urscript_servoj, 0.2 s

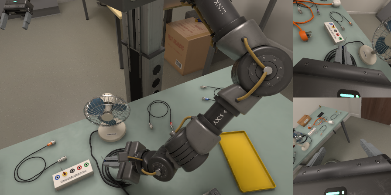R joints 9 93 -79 134 27 -5 -125, 330 -359 1025, 66 51 -54, 55 -83 -11, 110. L joints 2 62 -45 87 -21 28 -144, 383 361 840, 40 -75 -52, -83 -54 15, 4. Torso joints 883. Base. Camera 508 650 1435, -50 -49 -71, -71 71 1
servoj([0.1553, 1.6301, -1.3864, 2.3417, 0.4712, -0.0947, -2.1777]) # right
rq_move(0) # right
servoj([0.0376, 1.0831, -0.7933, 1.5103, -0.3610, 0.4841, -2.5061]) # left
rq_move(246) # left
set_torso([0.883])
set_base([0.000, 0.000, 0.0000])

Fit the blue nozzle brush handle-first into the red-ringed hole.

servoj([0.1548, 1.6298, -1.3869, 2.3415, 0.4723, -0.0941, -2.1785]) # right
servoj([0.0829, 1.0270, -0.8083, 1.4536, -0.3271, 0.5138, -2.6091]) # left
rq_move(255) # left
set_base([0.000, 0.000, 0.0002])
